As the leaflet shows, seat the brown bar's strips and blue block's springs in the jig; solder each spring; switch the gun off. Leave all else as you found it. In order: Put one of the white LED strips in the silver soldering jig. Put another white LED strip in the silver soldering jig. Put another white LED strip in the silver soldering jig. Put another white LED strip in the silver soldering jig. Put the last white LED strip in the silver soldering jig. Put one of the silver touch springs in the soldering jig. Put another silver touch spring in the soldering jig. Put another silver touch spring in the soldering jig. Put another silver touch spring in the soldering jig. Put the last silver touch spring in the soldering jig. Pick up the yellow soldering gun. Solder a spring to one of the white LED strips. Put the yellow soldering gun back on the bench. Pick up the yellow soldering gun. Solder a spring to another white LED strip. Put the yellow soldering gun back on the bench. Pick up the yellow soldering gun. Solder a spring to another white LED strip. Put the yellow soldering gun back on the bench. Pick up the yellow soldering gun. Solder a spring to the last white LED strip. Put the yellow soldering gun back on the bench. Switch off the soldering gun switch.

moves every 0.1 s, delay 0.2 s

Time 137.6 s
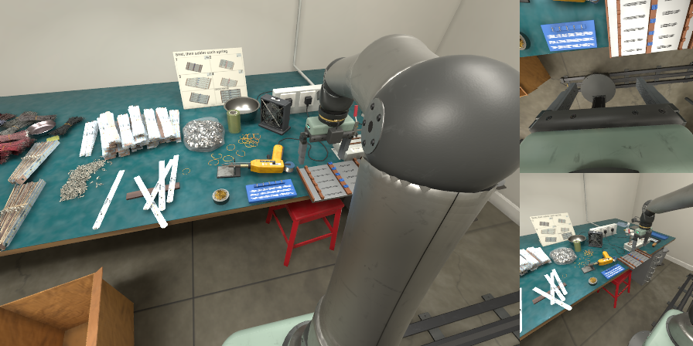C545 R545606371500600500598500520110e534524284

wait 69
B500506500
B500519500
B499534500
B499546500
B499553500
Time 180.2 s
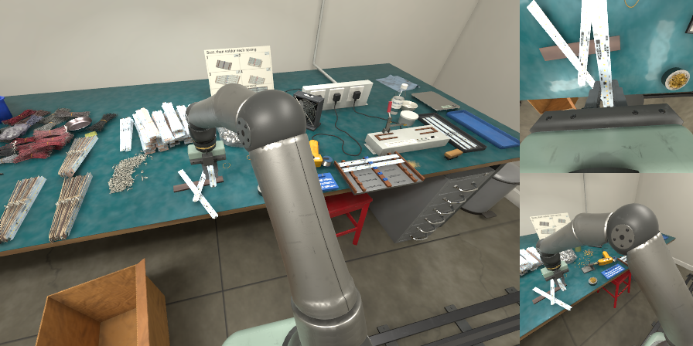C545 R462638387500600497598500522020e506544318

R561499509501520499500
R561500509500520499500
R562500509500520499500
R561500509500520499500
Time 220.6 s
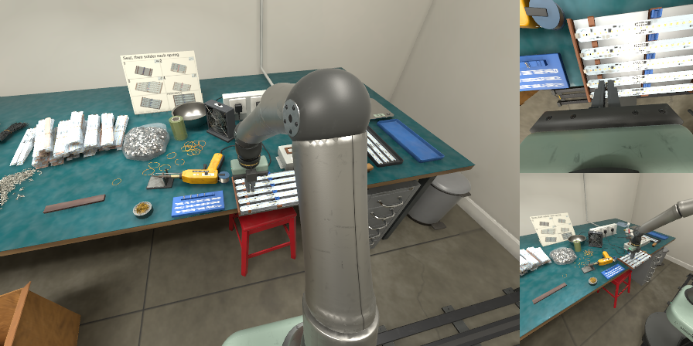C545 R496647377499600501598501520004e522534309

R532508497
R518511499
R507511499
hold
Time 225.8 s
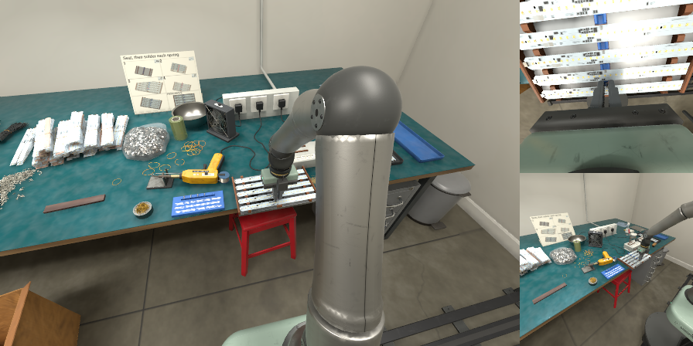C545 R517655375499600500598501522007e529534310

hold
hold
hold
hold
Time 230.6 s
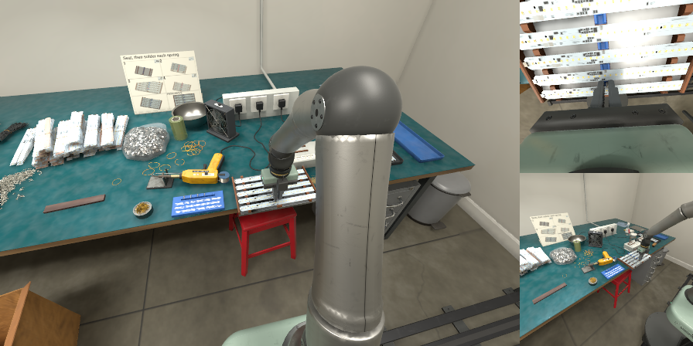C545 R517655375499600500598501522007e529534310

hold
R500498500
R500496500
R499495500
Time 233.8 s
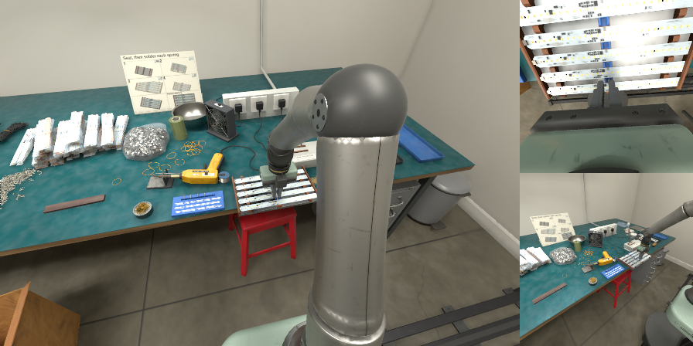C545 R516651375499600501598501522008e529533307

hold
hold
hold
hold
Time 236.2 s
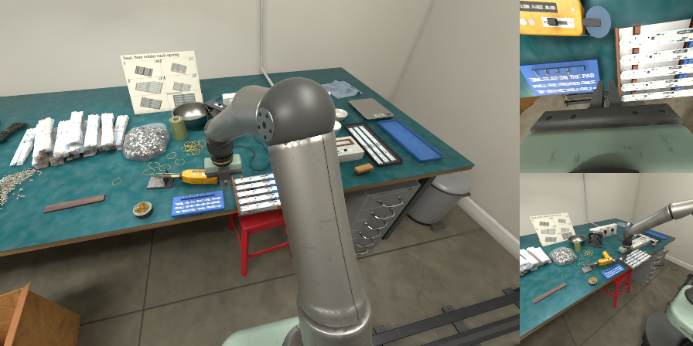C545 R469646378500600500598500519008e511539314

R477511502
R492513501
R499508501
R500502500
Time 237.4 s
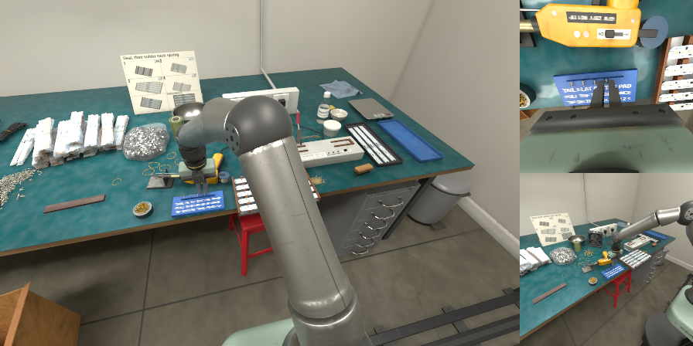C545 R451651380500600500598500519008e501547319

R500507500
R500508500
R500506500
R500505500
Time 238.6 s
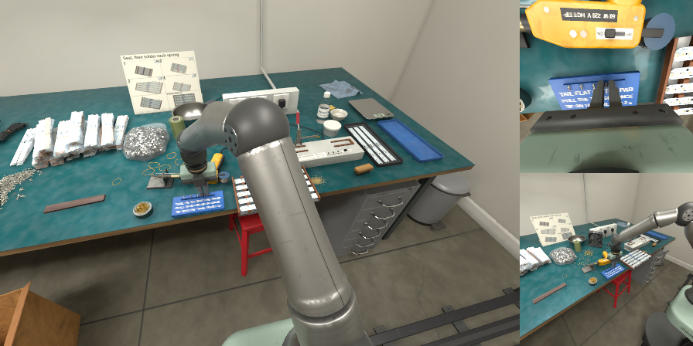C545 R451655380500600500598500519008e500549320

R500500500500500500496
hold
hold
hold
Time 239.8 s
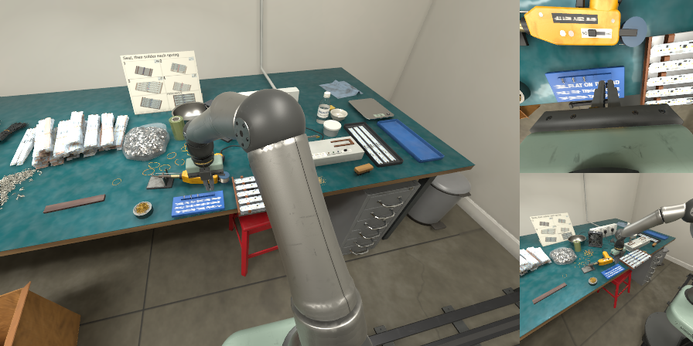C545 R460647380500600500598500519004e506543317

R559500502
R559500503500499500500
R557500503
R555501503500499499500
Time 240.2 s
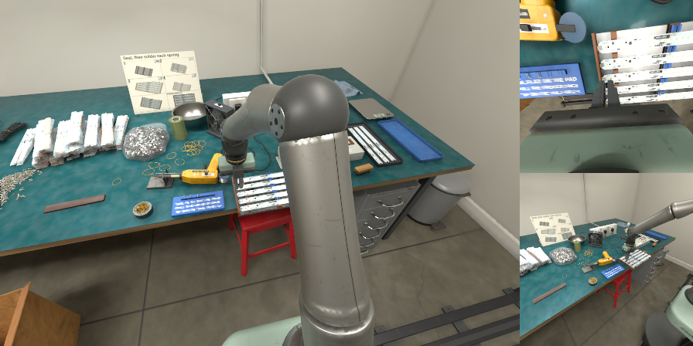C545 R483647381499600500598501520004e518537313

R547504502
R536508502
R520511501
R507511500
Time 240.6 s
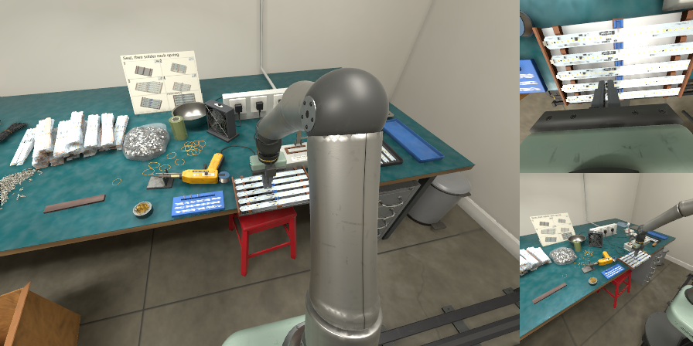C545 R510647382500600500598500521004e527535311

R501507500
R500502500
hold
hold
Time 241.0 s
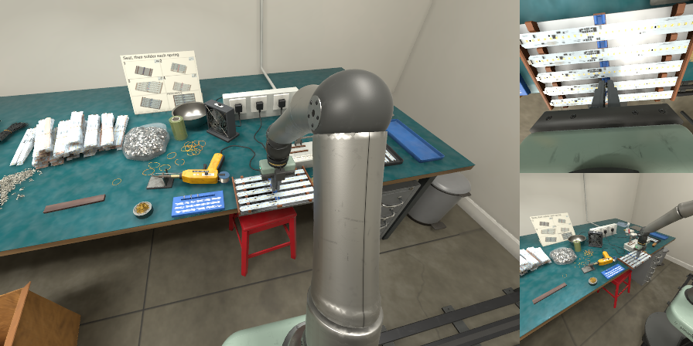C545 R515652383500600500598500521004e529536313

hold
hold
hold
hold
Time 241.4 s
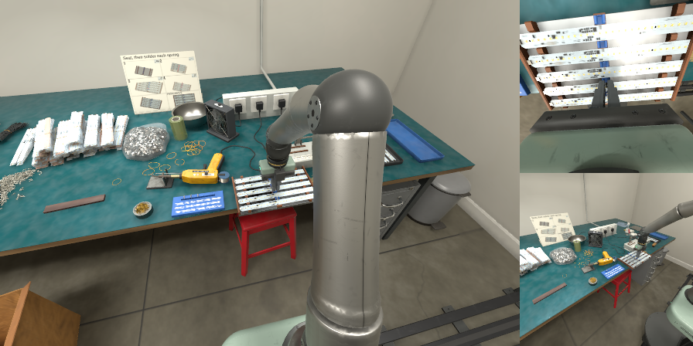C545 R515652383500600500598500521004e529536313

hold
hold
hold
hold
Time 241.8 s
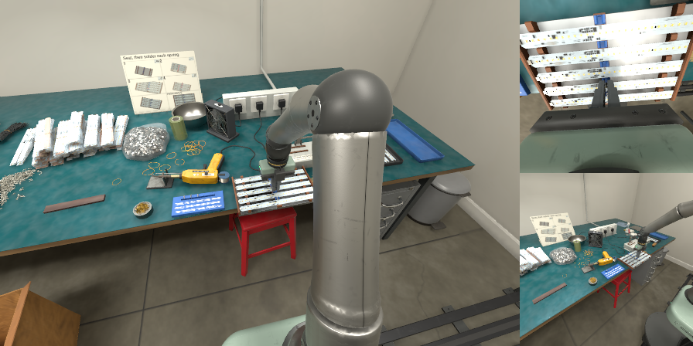C545 R515652383500600500598500521004e529536313

hold
hold
hold
hold
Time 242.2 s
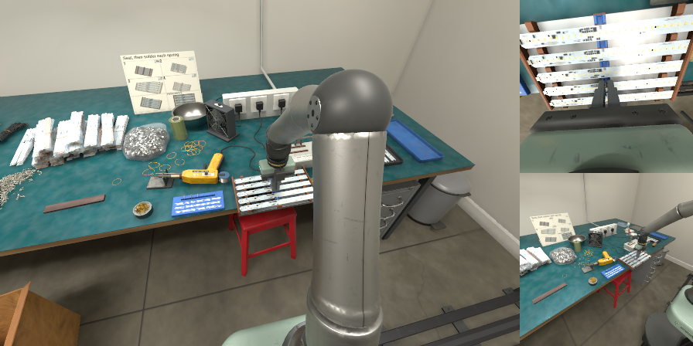C545 R515652383500600500598500521004e529536313

hold
hold
hold
hold
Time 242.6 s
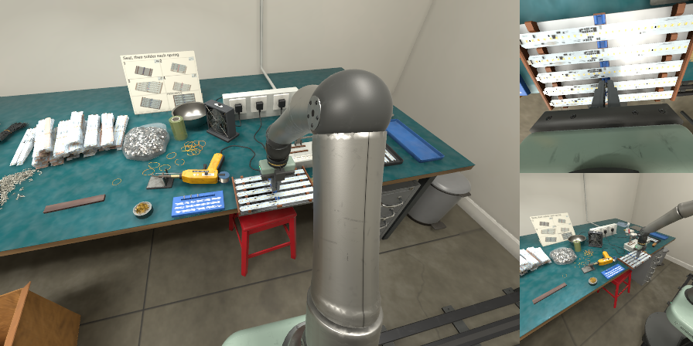C545 R515652383500600500598500521004e529536313

hold
hold
hold
hold
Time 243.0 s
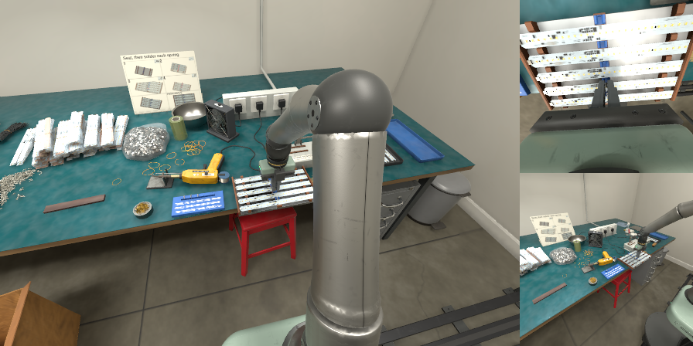C545 R515652383500600500598500521004e529536313

hold
hold
hold
hold
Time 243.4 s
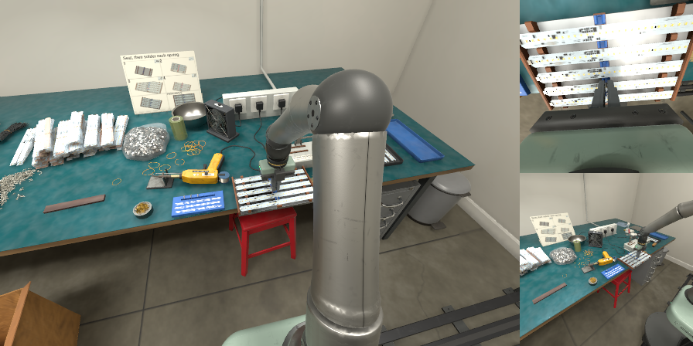C545 R515652383500600500598500521004e529536313

hold
hold
hold
hold
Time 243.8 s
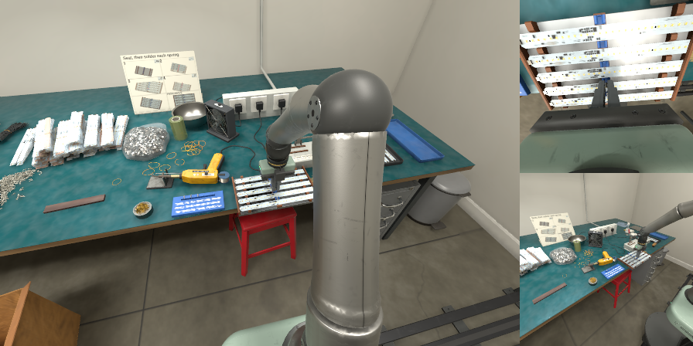C545 R515652383500600500598500521004e529536313

hold
hold
R500504500
R500508501500499500500
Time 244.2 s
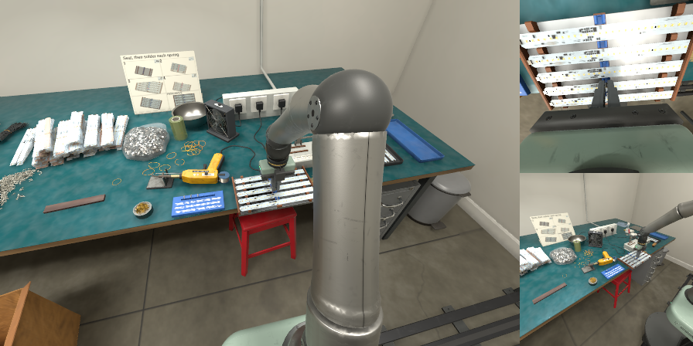C545 R515652383500600500598500521004e529536313

R499508501
R499505500
hold
hold
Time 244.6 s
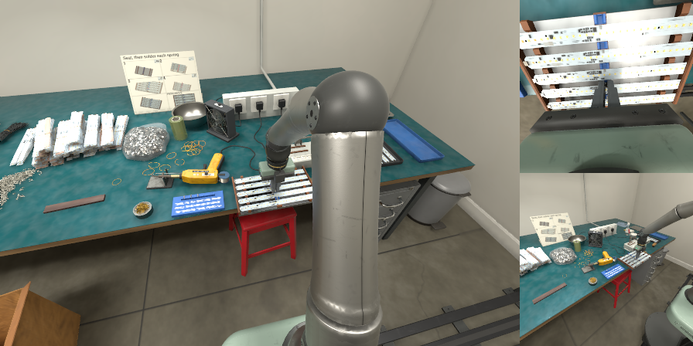C545 R515654383500600500598500522004e529537315

hold
hold
R501499500
hold
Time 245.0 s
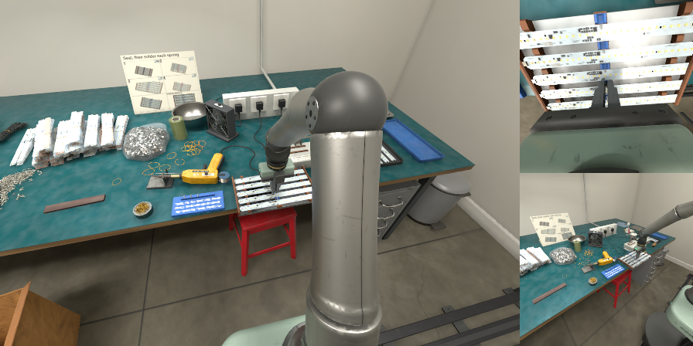C545 R515655383500600500598500522004e529537315

hold
R500501500
hold
hold
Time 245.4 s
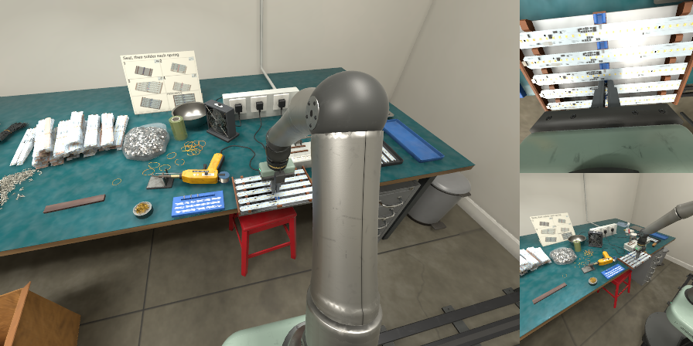C545 R515654383500600500598500522004e529537315

hold
hold
R500500500500500500504
hold
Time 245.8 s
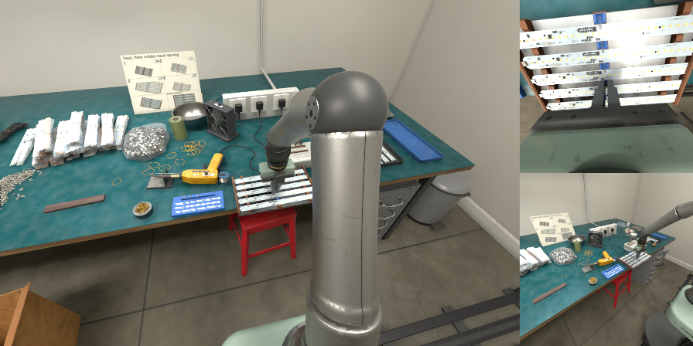C545 R515655383500600500598500522004e529537315

hold
hold
hold
hold
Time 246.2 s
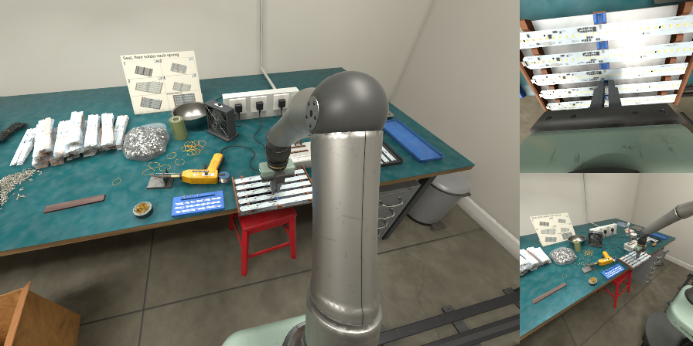C545 R515655383500600500598500522007e529537315

hold
hold
hold
hold
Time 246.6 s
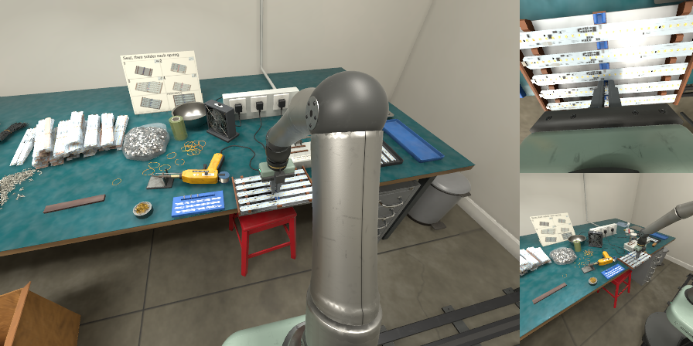C545 R515655383500600500598500522007e529537315

hold
hold
hold
hold
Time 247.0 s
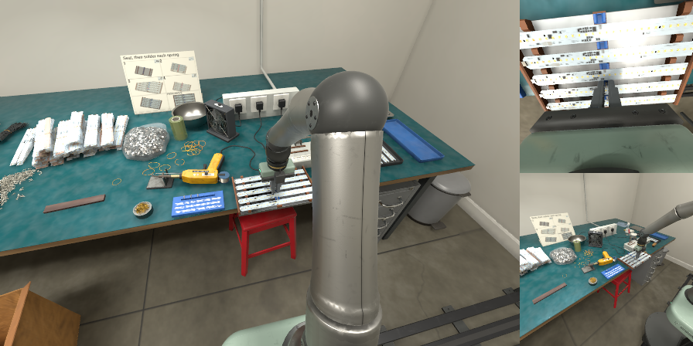C545 R515655383500600500598500522007e529537315

hold
hold
hold
hold
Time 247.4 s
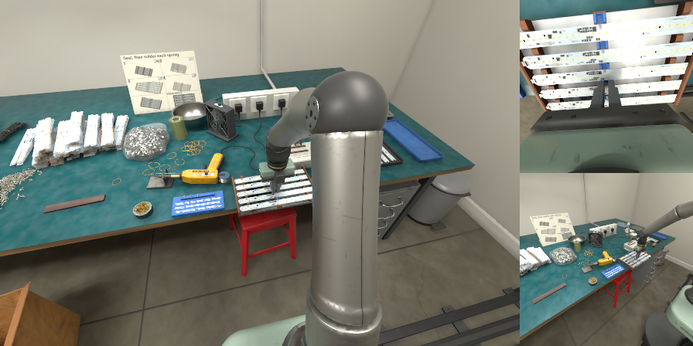C545 R515655383500600500598500522007e529537315

hold
hold
R499495500
R497488500
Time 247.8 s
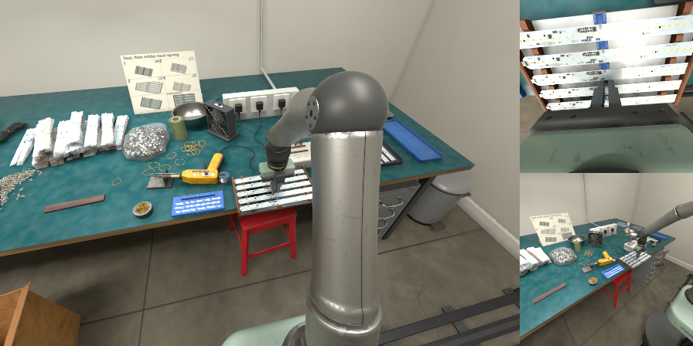C545 R515655383500600500598500522007e529537315

R487482499
R475480498
R458486498500501500500
R445494497
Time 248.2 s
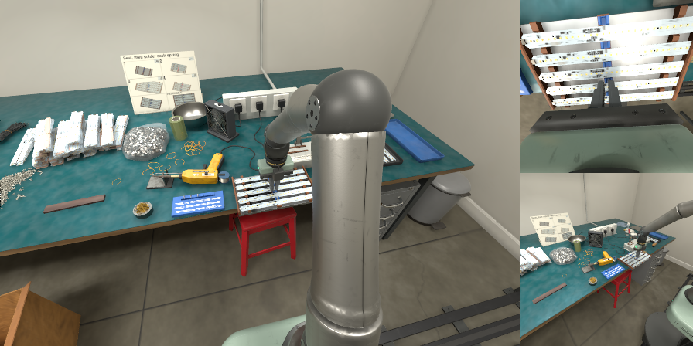C545 R514651383500600500598500522007e528536312

R440499497499501500500
R439500496
R439500496500501500500
R439500496
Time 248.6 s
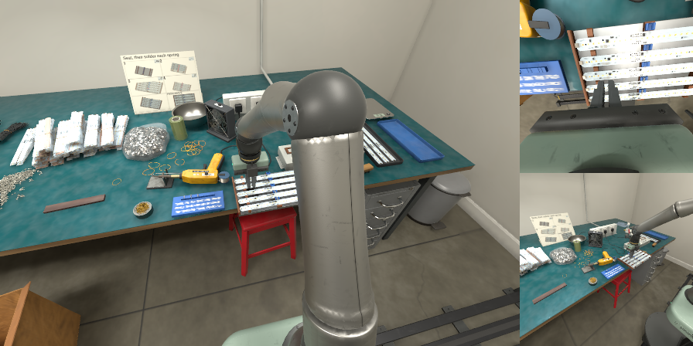C545 R490646381500600500598500521007e520537312

R440501497500501501500
R441502497e475515509
R450504497e477515508
R462508497501501500500e480514507
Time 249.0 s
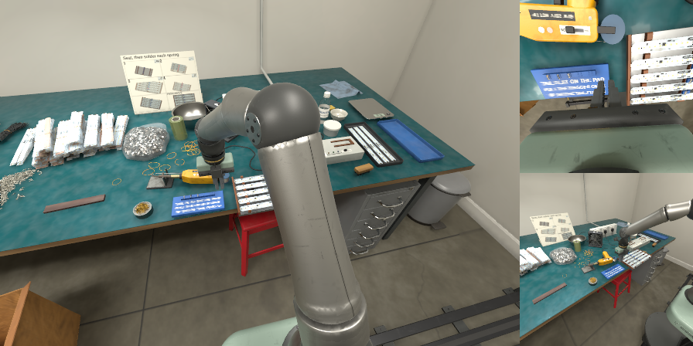C545 R463646380500600500598500519007e507542315

R478512498e487511506
R492512500e494507504
R499507500e498503502
R500503500e499500501
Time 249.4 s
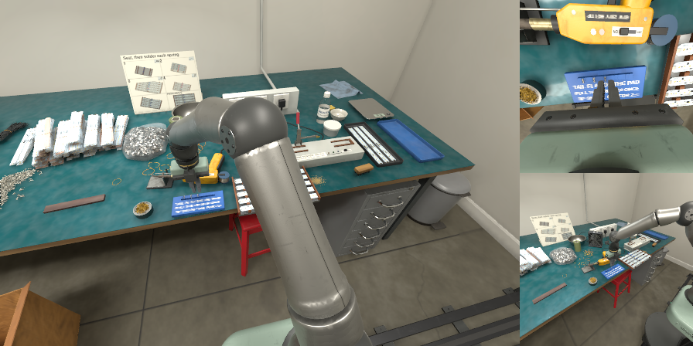C545 R446649379500600500598500518007e499548319

hold
R500500500
hold
hold
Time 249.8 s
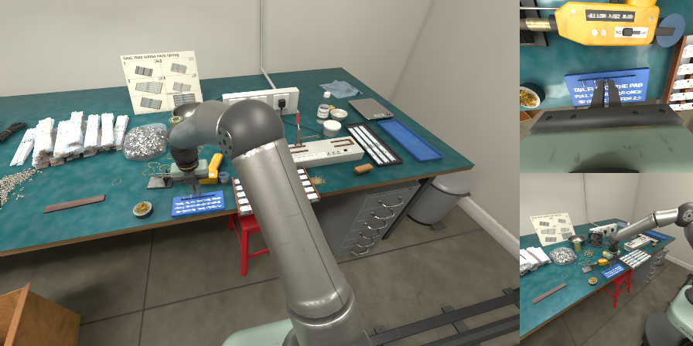C545 R445652379500600500598500518007e498549319

hold
hold
R500501500
R500504500
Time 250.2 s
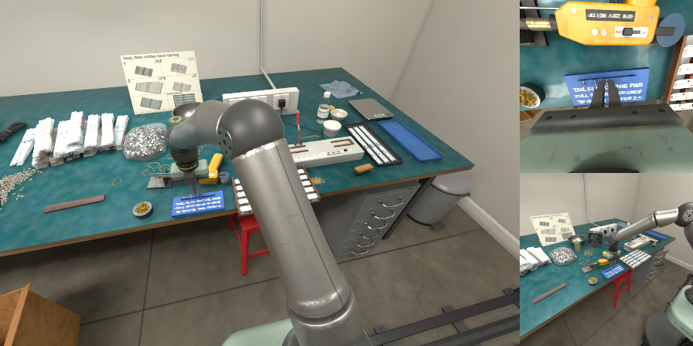C545 R445652379500600501598500518007e498549319

R500507500
R500507500
R500506500
R500504500
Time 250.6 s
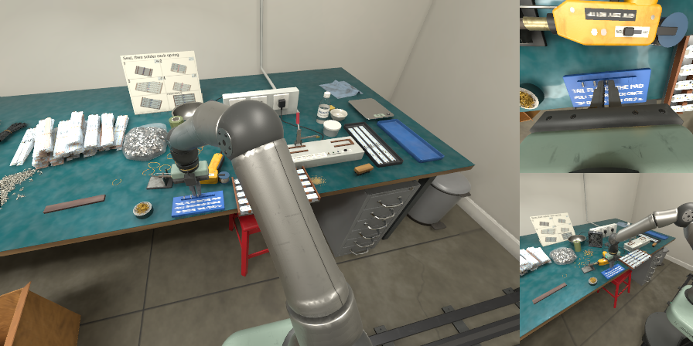C545 R445653379500600501598500518007e498549320

R500503500
hold
hold
hold
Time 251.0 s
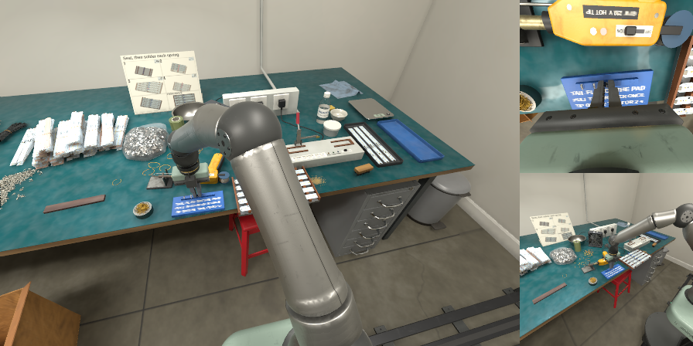C545 R445655379500600501598500518007e497550320

hold
hold
hold
hold
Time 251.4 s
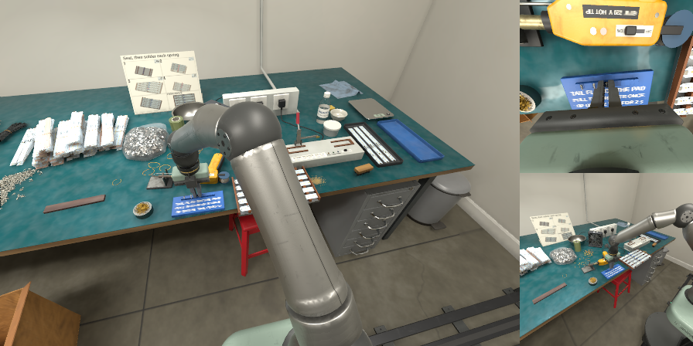C545 R445655379500600501598500518007e497550320

R500500500499500500503
R500500500499500500503
R501500500500500500497
hold
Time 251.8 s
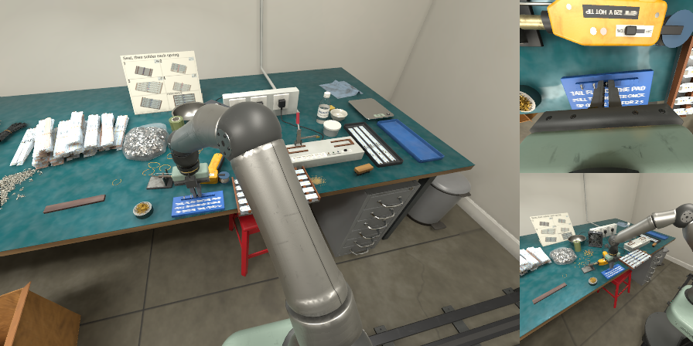C545 R445655379500600500598500518009e497550321

hold
hold
hold
hold
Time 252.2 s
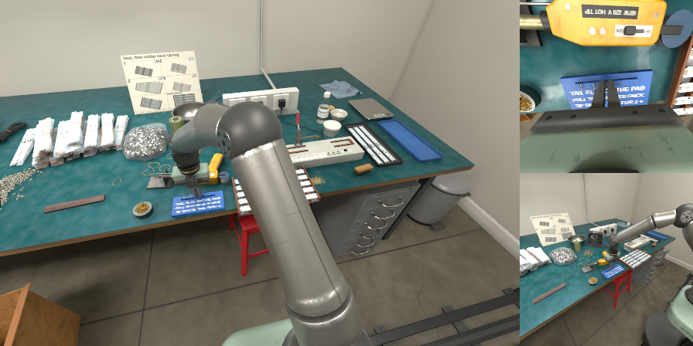C545 R446655379500600500598500518004e497550320

R500495500
R502489501
R511483502
R522480504500499500500
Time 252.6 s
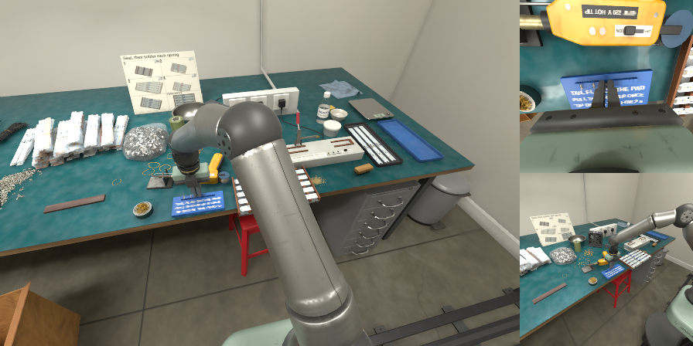C545 R446654379500600500598500518004e497550320

R539486507
R552494510
R559498511500499500500
R560499510
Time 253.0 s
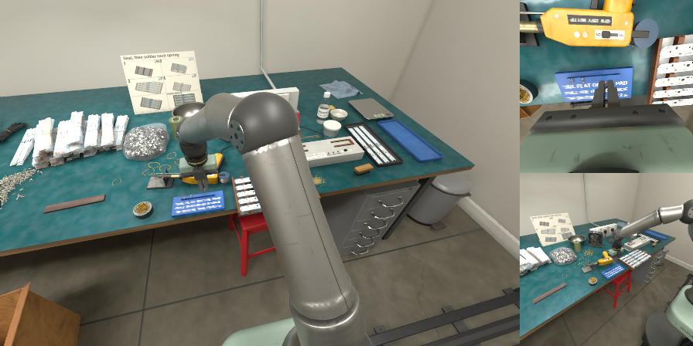C545 R456647380500600500598500519004e504545318

R560500510
R560500511
R560501511500499500500
R558501510
